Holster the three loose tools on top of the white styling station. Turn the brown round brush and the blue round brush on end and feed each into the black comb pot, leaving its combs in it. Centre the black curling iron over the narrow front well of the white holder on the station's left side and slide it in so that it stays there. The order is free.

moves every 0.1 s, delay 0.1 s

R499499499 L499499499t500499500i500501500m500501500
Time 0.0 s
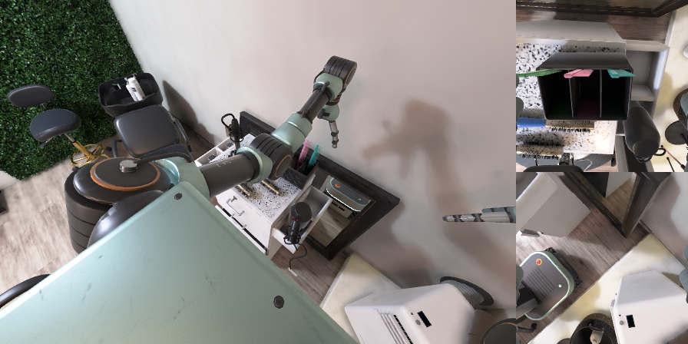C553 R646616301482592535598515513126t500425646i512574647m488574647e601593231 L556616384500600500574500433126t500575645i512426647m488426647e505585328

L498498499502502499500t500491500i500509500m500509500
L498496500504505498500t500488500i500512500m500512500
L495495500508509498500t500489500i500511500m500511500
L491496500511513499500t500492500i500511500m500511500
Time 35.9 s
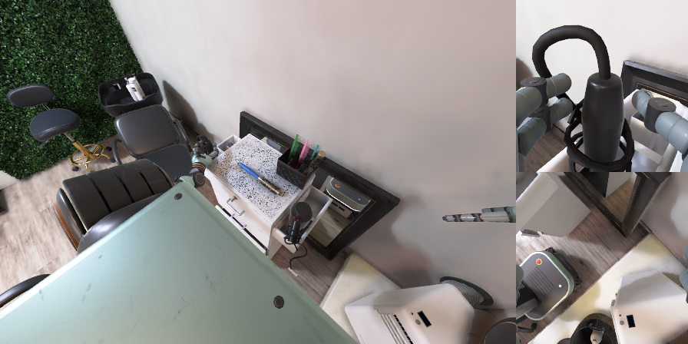C553 R646616301482592535598515513126t500425646i512574647m488574647e602592232 L434661417507508599600501493049t500533645i512467647m488468647e409607300

hold
hold
hold
L500497496
L499495493
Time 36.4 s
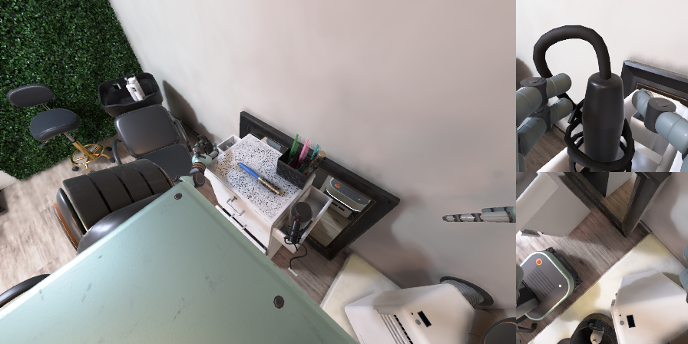C553 R646616301482592535598515513126t500425646i512574647m488574647e602592232 L435661417507508599600501493049t500533645i512467647m488468647e408606300

L499493488
L499491485
L499489483499501501500
L501488482498503502500
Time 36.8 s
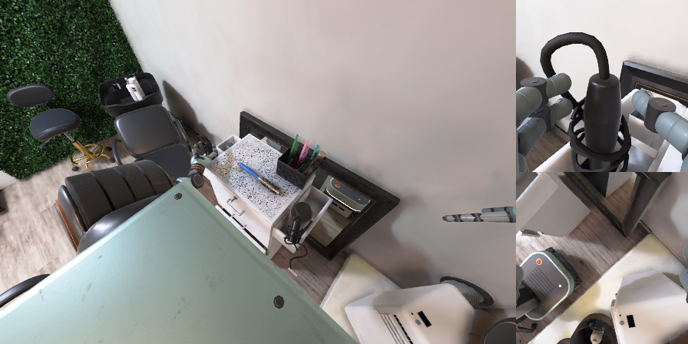C553 R646616301482592535598515513126t500425646i512574647m488574647e602592232 L434658412507508599600501493049t500534645i512467647m488468647e402602297

L506489483497505504500
L510490484496508506500
L515492487496510508500
L521493488495512510500
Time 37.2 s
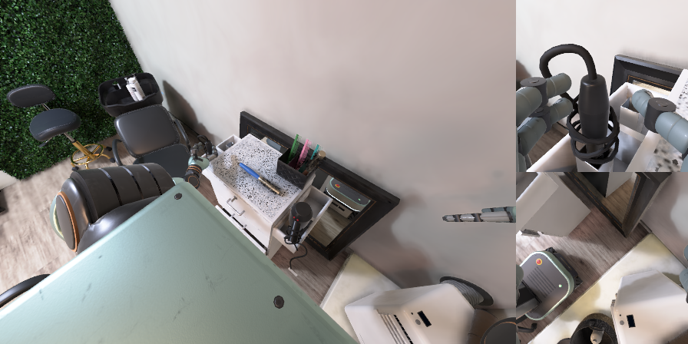C553 R647616301482592535598515513126t500425646i512574647m488574647e602592232 L438655405516515598598507483049t500534645i512467647m488468647e395592298

L525494491495514511500
L528494493494517512500
L529495495494518513500
L532495496494519513500
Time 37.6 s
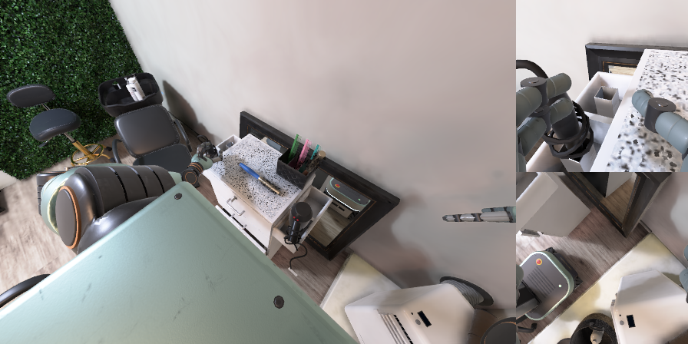C553 R647616301482592535598515513126t500425646i512574647m488574647e602592232 L449653402533527590589521461049t500534645i512467647m488468647e391581306

L533496497494519513500
L533496498494520513500
L532496497494521513500
L530496496494521512500
